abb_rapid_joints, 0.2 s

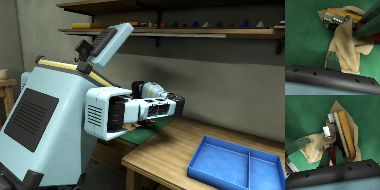R joints 117 26 -82 103 86 -92 -3, 495 -69 52, 2 6 -100, 98 -19 1, 17. L joints 118 12 -96 124 55 -96 108, 416 -12 17, 48 -4 -88, -7 -100 0, 0. Torso joints 321. Base. Camera -428 -712 513, 81 53 -27, 56 -83 5
T_ROB_R: MoveAbsJ [117.1,26.0,-82.3,102.7,86.0,-92.5,-3.0], vmax, fine, tool0;
T_ROB_R: g_MoveTo 17.1;
T_ROB_L: MoveAbsJ [117.5,11.5,-96.2,123.7,54.6,-95.9,108.0], vmax, fine, tool0;
T_ROB_L: g_MoveTo 0.0;
Set_torso [321.2];
Set_base [0.0,0.0,0.0];

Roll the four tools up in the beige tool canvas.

T_ROB_R: MoveAbsJ [117.4,25.8,-82.1,101.7,86.3,-92.7,-3.7], vmax, fine, tool0;
T_ROB_R: g_MoveTo 8.6;
T_ROB_L: MoveAbsJ [116.7,11.6,-97.2,122.9,54.1,-94.8,107.6], vmax, fine, tool0;
T_ROB_L: g_MoveTo 0.1;
Set_base [0.2,0.1,0.0];
